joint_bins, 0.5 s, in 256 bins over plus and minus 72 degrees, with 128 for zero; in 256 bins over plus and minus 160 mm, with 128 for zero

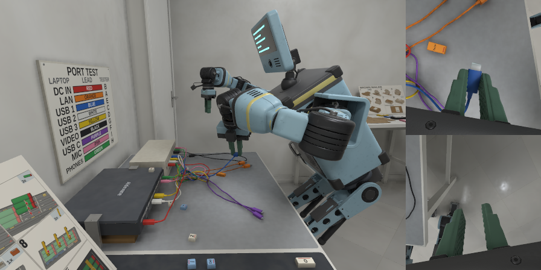R joints 147 49 -90 100 -73 102 -148, 511 -261 207, 3 2 -100, 35 -94 0, 23. L joints 130 65 -83 120 116 -89 -57, 409 241 123, -14 -31 -94, -91 41 0, 16. Torso joints 304. Base. Camera 513 1049 398, 2 -97 -25, -100 -2 -3

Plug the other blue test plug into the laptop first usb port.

128 128 128 128 128 128 128 53 131 141 125 114 116 134 166 0 129 128 128 128
